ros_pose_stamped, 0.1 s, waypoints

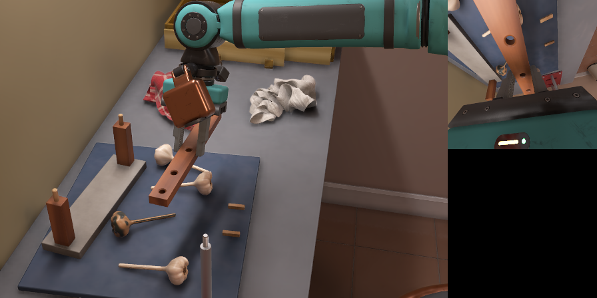R 628 266 164, -10 36 -93, -97 -26 0, 33. Camera 75 994 822, 44 -68 -59, -83 -55 0
pose: {position: {x: 0.6284, y: 0.2662, z: 0.1639}, orientation: {x: -0.779, y: 0.598, z: 0.151, w: 0.114}}
gripper: {position: 0.0328}

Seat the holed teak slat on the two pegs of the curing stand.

pose: {position: {x: 0.6833, y: 0.2962, z: 0.1974}, orientation: {x: -0.776, y: 0.602, z: 0.150, w: 0.115}}
gripper: {position: 0.0229}
